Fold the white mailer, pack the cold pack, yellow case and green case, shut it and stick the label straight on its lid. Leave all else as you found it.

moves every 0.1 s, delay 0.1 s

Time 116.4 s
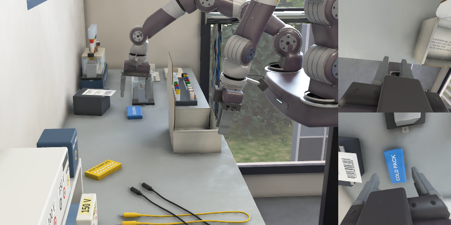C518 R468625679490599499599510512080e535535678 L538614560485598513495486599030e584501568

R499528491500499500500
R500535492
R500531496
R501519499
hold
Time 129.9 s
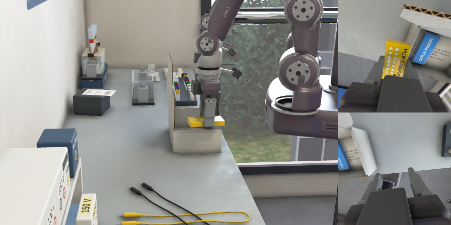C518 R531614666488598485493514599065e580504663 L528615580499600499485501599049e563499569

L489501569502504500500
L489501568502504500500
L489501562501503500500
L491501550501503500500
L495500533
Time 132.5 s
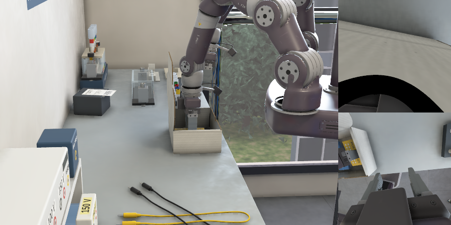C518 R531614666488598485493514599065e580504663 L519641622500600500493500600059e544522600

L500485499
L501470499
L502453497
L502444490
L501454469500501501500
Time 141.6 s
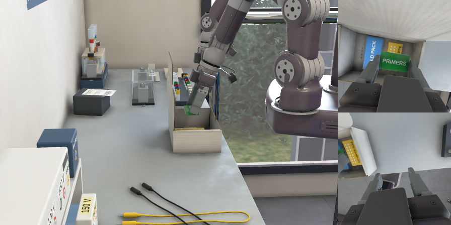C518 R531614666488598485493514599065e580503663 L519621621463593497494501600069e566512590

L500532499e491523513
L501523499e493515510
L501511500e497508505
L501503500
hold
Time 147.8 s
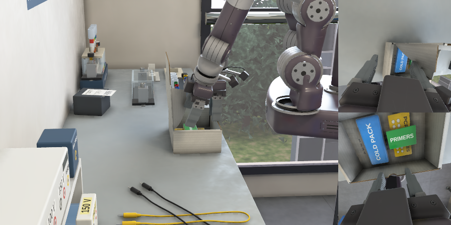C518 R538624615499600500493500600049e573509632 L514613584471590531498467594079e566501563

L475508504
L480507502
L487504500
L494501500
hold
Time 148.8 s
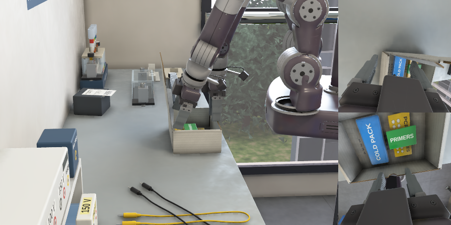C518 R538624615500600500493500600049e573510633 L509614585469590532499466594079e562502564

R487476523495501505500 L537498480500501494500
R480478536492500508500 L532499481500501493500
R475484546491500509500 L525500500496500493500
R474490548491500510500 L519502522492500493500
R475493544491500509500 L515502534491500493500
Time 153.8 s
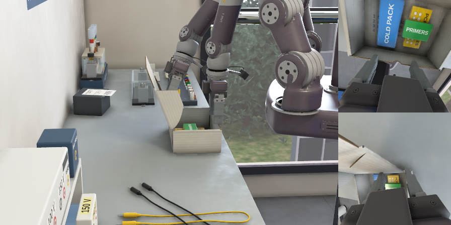C518 R499615633466587464487534593050e566515653 L539624612500600500494500600079e558503592

R514494504
R529489508 L500507498
R538490513 L500497495
R538494518 L499486488501500501500
R534497523e515494505 L497478475501500503500e518486470
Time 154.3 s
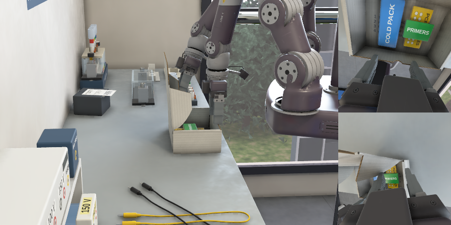C518 R510612637465587464487534593050e574510655 L538623611500600499494501600079e558503591

R527496523 L496478461500500503500
R515485508501500499500 L494486452499500503500
R502470489502500500500 L493492448499500503500
R496460477503500500500 L494496446499500503500
R494455473503500500500 L493496446499500503500
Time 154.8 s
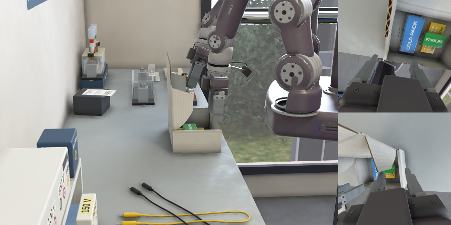C518 R518603641465587466488532594050e584504656 L535616589495600501494499600079e565497575

R494453472503501499500 L487494449499500503500
R493453472502501499500 L479492454498500503500
R492453473502501500500 L467490467498500503500
R490454474502500500500 L456489481498500504500
R481459476502500500500 L450488490
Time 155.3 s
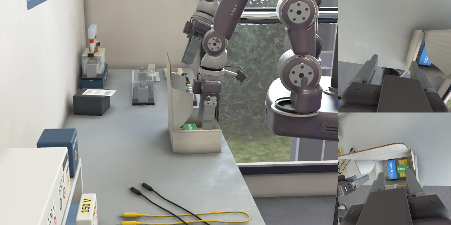C518 R515581627465589470489527595050e595496651 L527613569491600501494499600079e566495564

R472467478 L450488495499500503500
R468481485500501500500 L457489497499500503500
R471493492 L468492498
R483499498 L482495499
R494500500
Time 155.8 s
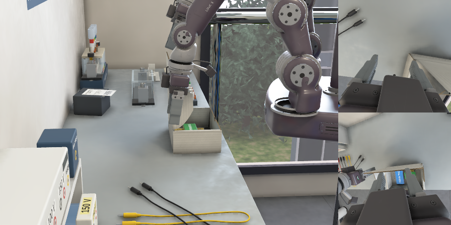C518 R501567618465590473489525596050e587497647 L503608565487599499494500600079e557498563

R501499501500500501500
hold
L501499500500500501500
hold
hold
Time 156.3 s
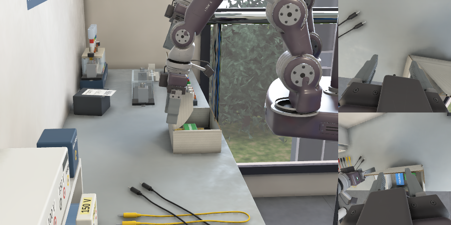C518 R500567618465589473489525596050e586498647 L502607565486599499494500600079e557498563

hold
hold
R502499501 L502499501
R502499501 L503499502
R502499501
hold
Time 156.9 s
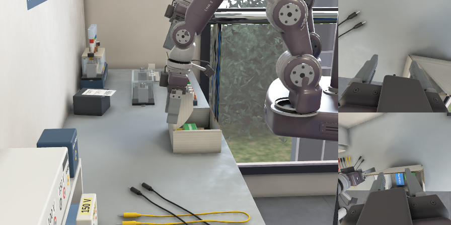C518 R500567618464589473489525596050e586498647 L503607566486599499494500600079e557498563

L501499500
hold
R500501500
R498503498500499500500
R498505498
R500506499
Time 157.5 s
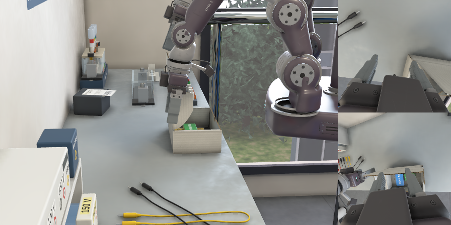C518 R499568617465589472488525596050e585498647 L503607566486599499494500600079e557498564

R504506500
R509503500
R517503501499500500500
R524505502498500499500
R530507502499496500500
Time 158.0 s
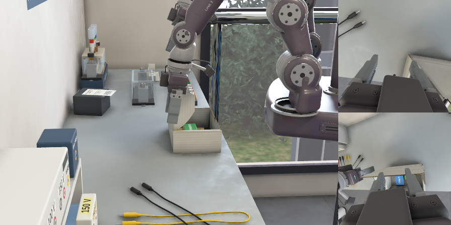C518 R503570618464589472488525596050e587497647 L503607566486599499494500600079e557498564

R533511501501490502500
R531513501501486503500
R525514501500484502500
R516515501499483500500
R508517500498482500500
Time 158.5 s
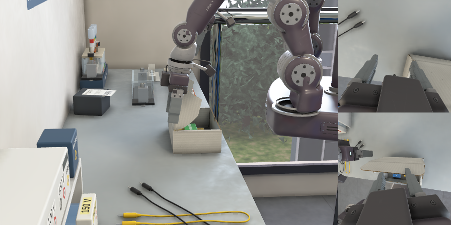C518 R518573619465587466468523592049e599495650 L503607566486599499494500600079e557498564

R505520500497482501500
R509523501497482501500
R518526502497483501500
R528530503497483502500
R533526504497486500500
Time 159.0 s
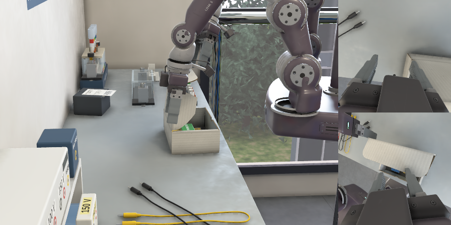C518 R523583619475585454441525577050e596496651 L503607566486599499494500600079e557498564

R533517503498492497500
R532512502499496494500
R530514502500498493500
R528519502500498493500e496500500
R526524501500499495500e493501500
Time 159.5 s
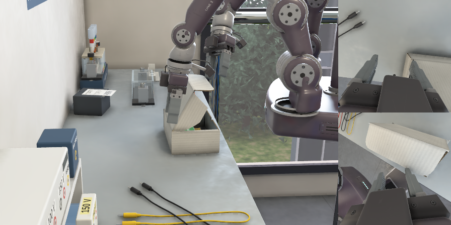C518 R539593621486585449435531569050e598497652 L503607566486599499494500600079e557498564

R523528501500499497500e491504500
R520529501e489508500
R514522501e490506500
R508511501
hold
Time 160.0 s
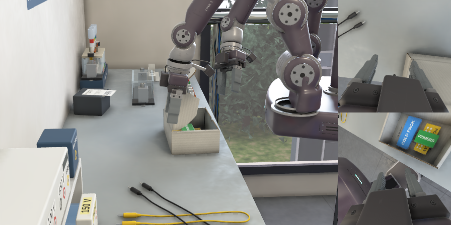C518 R549606622490585449435533568050e594499652 L503607566486599499494500600079e557498564

hold
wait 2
R500500500
R499500499
hold
hold
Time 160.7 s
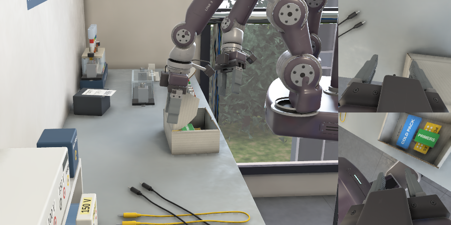C518 R548606622490586449435533568050e593499652 L503607566486599499494500600079e557498564

hold
L497506515500499498500
L493514532500498496500
L490520545501498494500
L489522550501498494500
L489523553501497494500
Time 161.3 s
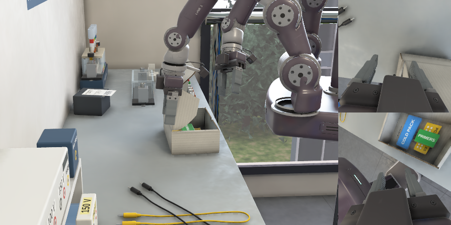C518 R548606621490586449435533569050e593499652 L500612576491600499492500600079e550502569

L489523554501497495500
L492525555501498496500
L495524554501499498500
L498521547
R500500500 L500516538
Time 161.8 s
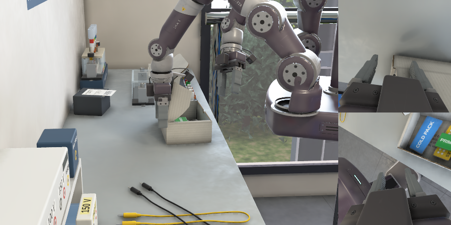C518 R548606622490586449435533569050e593499652 L495625604500600500489500599079e537515585

R491506500500498500500 L503509522
R481512499500496499500 L506507509
R479514499
R483513499
R486510500500500501500 L502505499498500499500
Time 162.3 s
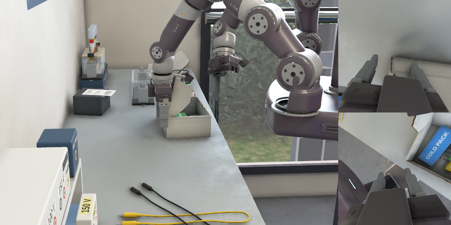C518 R542610621493586449433534566050e584503652 L496628614499600502488498599079e536518591

R487508500
R492509500
R498511500
R503512500
R507512501
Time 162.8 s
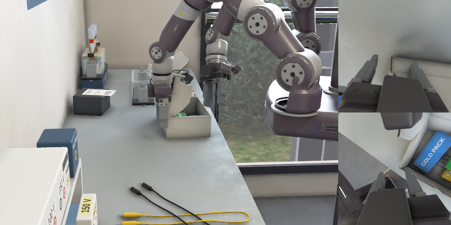C518 R537616621493586449433534566050e577507652 L496628614500600502488498599079e536518591

R508510501
R508508501
R506505501
hold
hold
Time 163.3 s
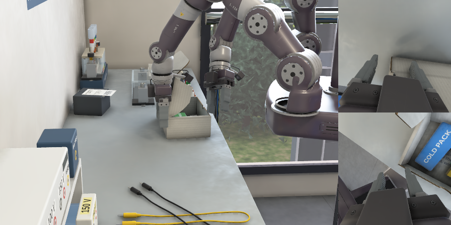C518 R540621621492586449433533566050e576510652 L496628614500600502488498599079e536518591

hold
R501486501500502500500 L501501499499500500500
R501472502501505500500 L499497497500500500500
R499461504501511500500 L499495493
R497458505502516500500 L500495487
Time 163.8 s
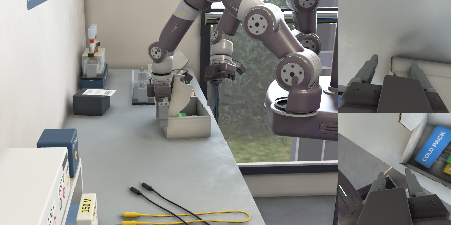C518 R540614622490586450436533570050e580506652 L495627614500600502488498599079e536518590

R495460506502519500500 L500495480
R493464506502519499500 L499494473
R493466505501519499500 L494490467500502501500
R493467505502519500500 L487485463500505502500
R493467506502519500500 L480481466499510503500
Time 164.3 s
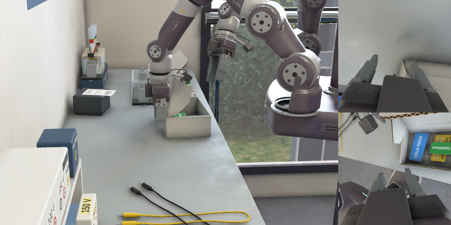C518 R537594625475587458463531588050e599496652 L493624601499600502490498600079e536515584

R492467506502520500500 L475478473499514504500
R489468506501520499500 L472479481499516505500
R485469506501520500500 L472480486499517505500
R479471506502519500500 L473481488500518505500
R472472505502520500500 L474481489500517506500
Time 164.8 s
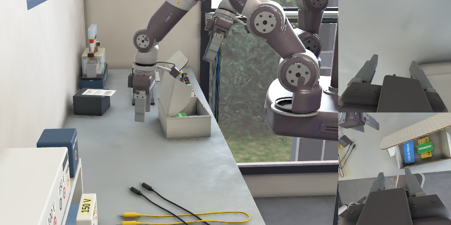C518 R531578628463588472496528596050e612492652 L480614589493600503517498599079e536512575

R464474504502520499500 L478483490500515505500
R459476504502519500500 L482487493500511504500
R460480504501517500500 L490492496500506503500
R468484503501514501500
R482490502501508501500
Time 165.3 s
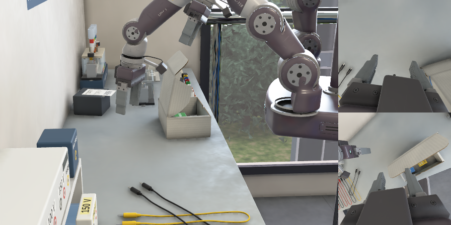C518 R512566630458590488527525593050e602493650 L470607585487599506537499593079e535512572

hold
hold
hold
hold
hold
L500499500
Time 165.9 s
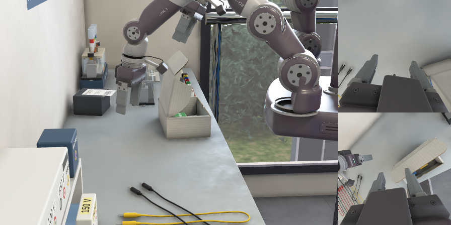C518 R509564631456590491531525592050e599493649 L471607585487599505536500593079e535512572

R502500500
hold
hold
hold
B500497502
B500490510
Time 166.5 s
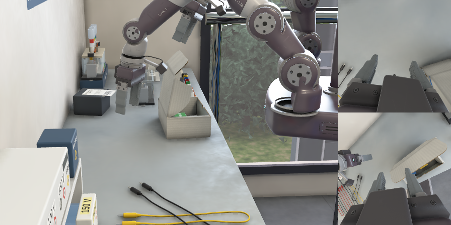C518 R509564630456590491531525592050e599493649 L470607585487599505536500593079e535512572

L501499501 B501478521
B502466533
B502455543
B503446551
B504439558
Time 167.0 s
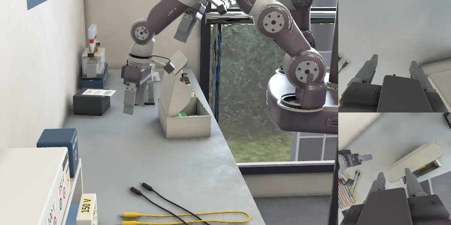C518 R510564634458590486521525595050e598493660 L476607586486599504526500596079e541512578

B505435563
B505433566
B505432567
B505433565
B505436561
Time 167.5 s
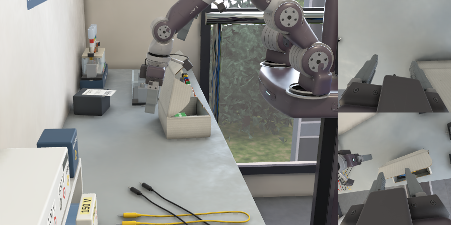C518 R511564643462590477499525597050e590493688 L490607588486599501503500600079e554512595

B504443555
B503451548
B502461539
B501472528
L502500498 B500483516
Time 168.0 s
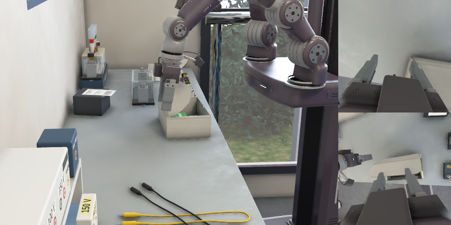C518 R510564651467589470482525595050e580493710 L498607593486599498486500599079e561512611

hold
hold
hold
R501499500
hold
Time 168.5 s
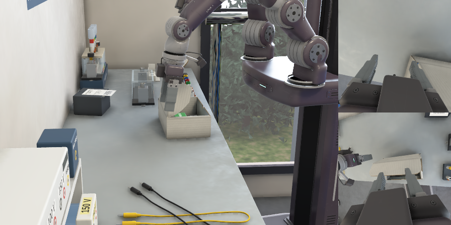C518 R510564650467590470480525595050e578493713 L500608592486599498484500599079e562512614

hold
hold
hold
R497506499498489500500
R493514499496477499500
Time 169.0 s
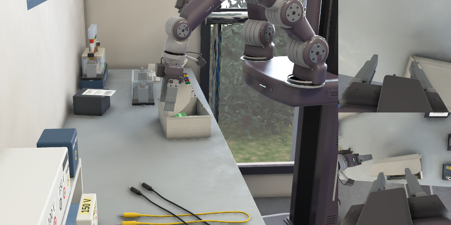C518 R510564651468589469479525594050e578493713 L500607593486599498484500599079e562512614

R489522499495468499500
R488526499494464499500
R492530499494469500500
R499531500496478501500
R508524501498488501500
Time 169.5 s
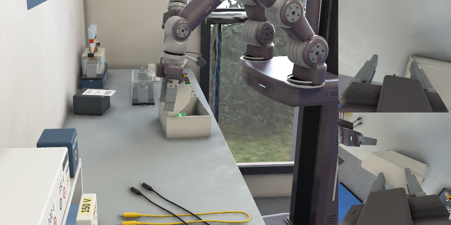C518 R504578650491586450435533568050e565497710 L499608593486599498484500599079e562512614

R515515502
R520509503
R524509504
R525510504
R523511504
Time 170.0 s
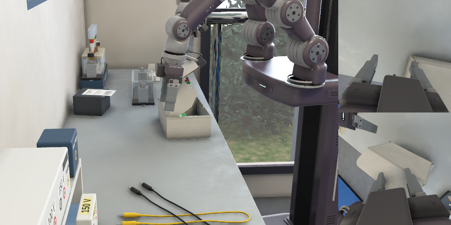C518 R513585651494586449430533563050e565498710 L500607593486599498484500599079e562512614

R516508503
hold
hold
hold
R502500501
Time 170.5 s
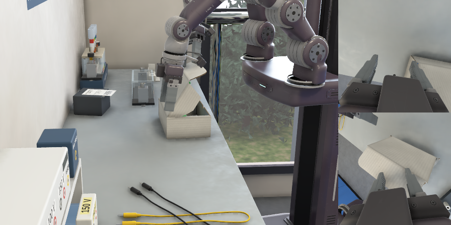C518 R518588652494586449430533563050e568497711 L500607593486599498484500599079e562512614

R504501502
R505502502500501500500
R506503502
R506504502
R506503502
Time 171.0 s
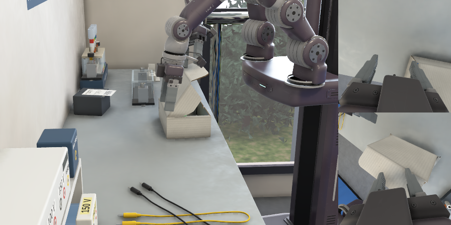C518 R520589652493586449431533564050e569497711 L500607593486599498484500599079e562512614

R505503502
R505503502500500499500
R506504502
R506504502
R506504501
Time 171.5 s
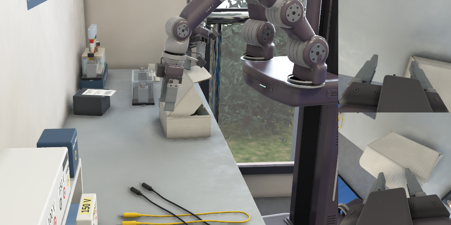C518 R522591653494586449431533564050e570497711 L500607593486599498484500599079e562512614

R505504501
R505504501
R505504501
R505504501
R505504501
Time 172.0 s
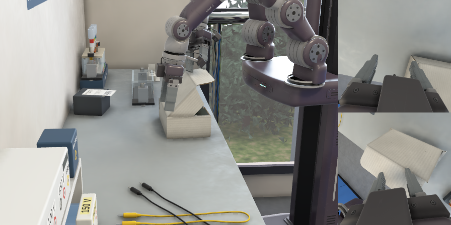C518 R524593653494586449431533564050e570497711 L500607593486599498484500599079e562512614

R504504501
R504504501
R504504501
R504503501
R502501501
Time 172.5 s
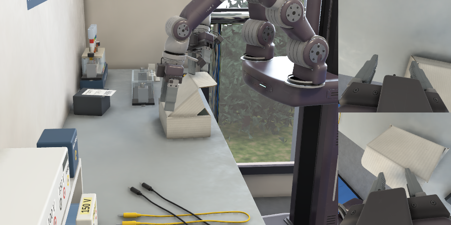C518 R526596653494586449431533564050e570497711 L500607593486599498484500599079e562512614

hold
hold
R509507502500501500500
R517515503
R523516504
R525512505
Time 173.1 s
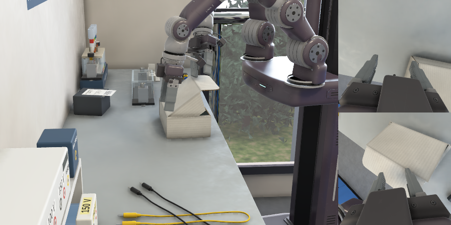C518 R529599654494586449431533565050e571498710 L500607593486599498484500599079e562512614

R525508505
R523504504
R519503503500500500500
R515503502
R508503501
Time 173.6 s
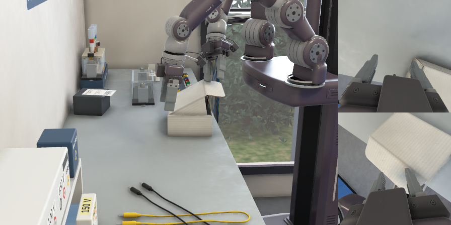C518 R541603656493586449431533565050e576498712 L500607593486599498484500599079e562512614

R501503500
R497505500
R496506500
R497504500
hold
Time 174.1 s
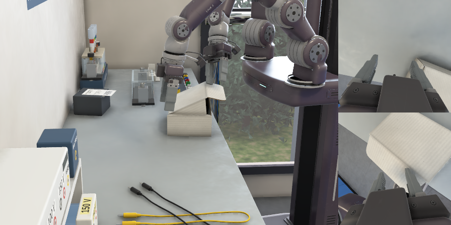C518 R542606656493586449432533565050e576500712 L500607593486599498484500599079e562512614

hold
hold
R495500500
R489500499
R484498498
R483495498
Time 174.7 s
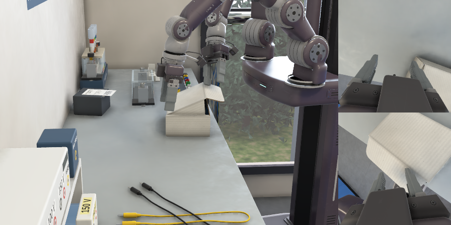C518 R539606656493586449432533565050e574500710 L500607593486599498484500599079e562512614

R483488498
R483480498
R482473498
R479470497
R475470497
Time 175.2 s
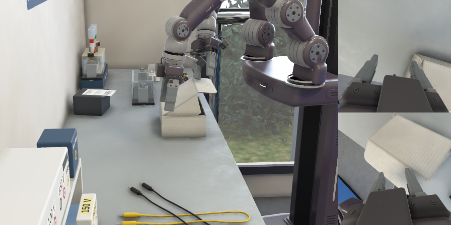C518 R530599654494586449432533565050e571498711 L500607593486599498484500599079e562512614

R475471497
R487467499
R503464501
R517472503
R524483503
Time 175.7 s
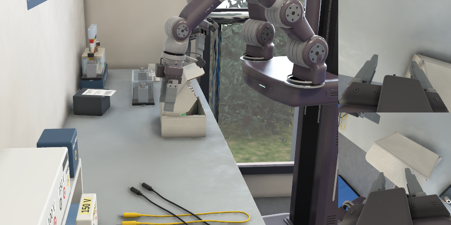C518 R522582653493586449432533565050e575495714 L499608593486599498484500599079e562512614

R518493502
hold
R501500500500499500500
hold
R501499501
